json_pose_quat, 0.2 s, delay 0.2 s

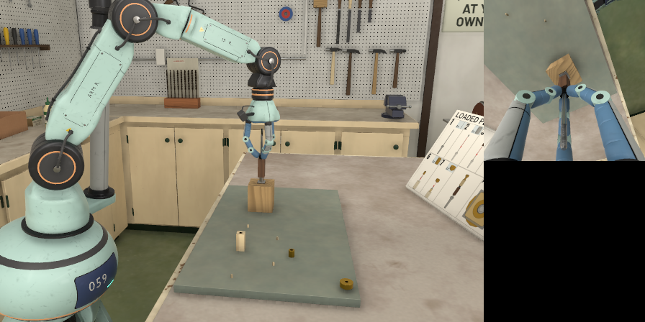R 371 347 1102, 0 -2 -100, -69 72 -2, 10, tips 0 -13 146, 11 6 146, -11 7 146. Base. Camera 753 -739 1397, -36 89 -27, 93 38 0
{"arm": {"position": [0.371, 0.347, 1.102], "rotation": [0.004, 0.374, -0.927, 0.010], "gripper": 0.010, "thumb": [0.000, -0.013, 0.146], "index": [0.011, 0.006, 0.146], "middle": [-0.011, 0.007, 0.146]}, "base": [0.000, 0.000, 0.000]}

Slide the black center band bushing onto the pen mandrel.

{"arm": {"rotation": [0.003, 0.374, -0.927, 0.010], "gripper": 0.009, "thumb": [0.000, -0.014, 0.146], "index": [0.012, 0.007, 0.146], "middle": [-0.012, 0.007, 0.146]}}
